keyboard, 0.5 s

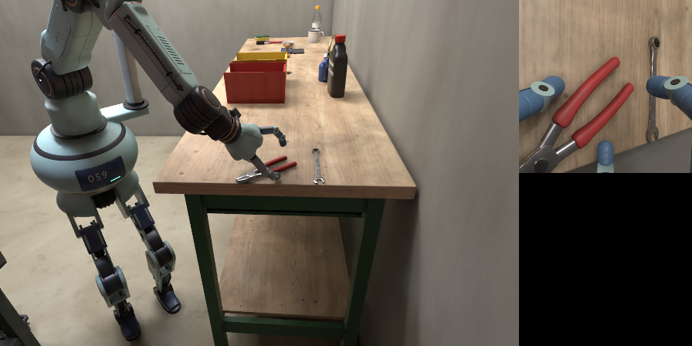R 12 411 718, 57 71 41, 79 -35 -50, 84, tips 0 -50 147, 43 25 147, -43 25 147. Camera 446, -2 53 85, 100 4 0

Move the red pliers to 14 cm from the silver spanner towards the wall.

> f2 x1
